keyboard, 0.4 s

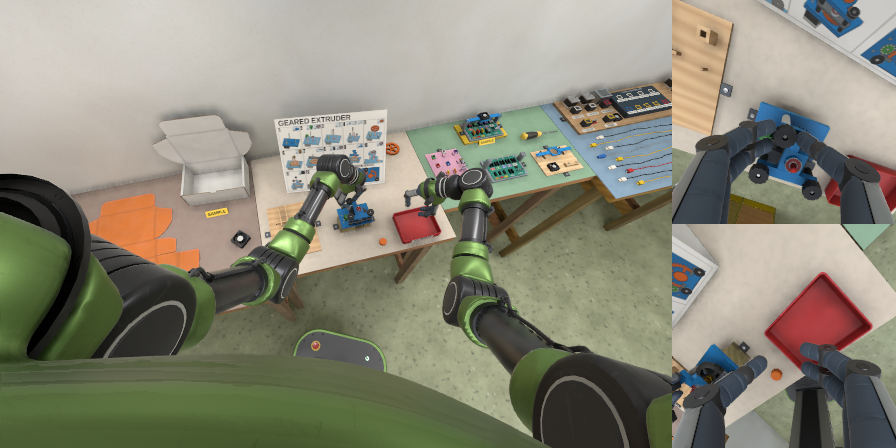R 274 832 481, -19 98 9, 88 21 -43, 36, tips 0 -27 145, 12 25 147, -12 26 147. L 47 847 517, -3 100 -2, 87 4 49, 22, tips 0 21 144, 12 -17 146, -12 -19 146. Base. Head 13 63. Camera 964, 0 89 45, 100 0 0

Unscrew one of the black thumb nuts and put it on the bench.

L> s1 e46 x1
